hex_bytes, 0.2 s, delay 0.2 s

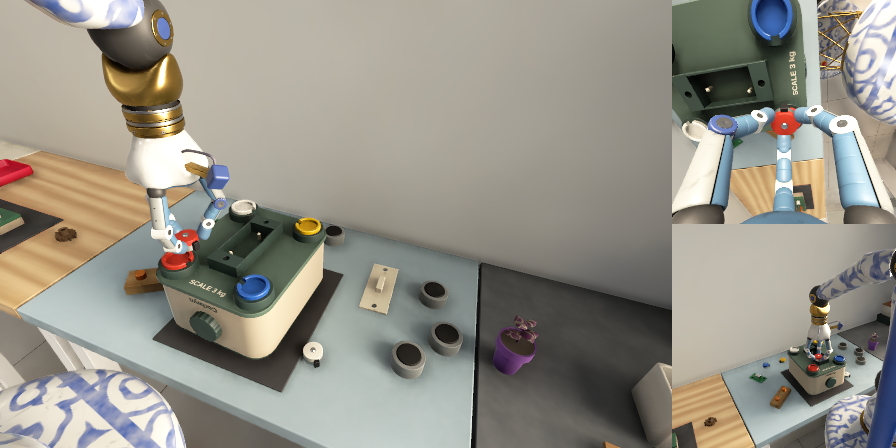R -195 291 381, 1 100 0, -88 1 -47, 26, tips 0 -20 146, 18 11 146, -19 11 146. Base. Camera 495, 3 57 82, 100 -5 0

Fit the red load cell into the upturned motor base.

7EF8057FE7F97F77ECEAB800800800800800800800800800800800800
